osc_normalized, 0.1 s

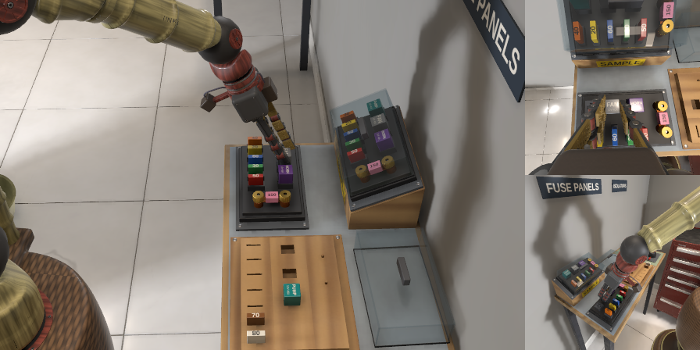R 482 395 59, 41 5 -91, 13 -99 0, 27. Camera 548 -599 906, -8 73 -68, 99 10 0

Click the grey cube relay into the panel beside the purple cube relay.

[0.004, -0.002, -0.019, 0.000, 0.000, 0.000, 1.00]
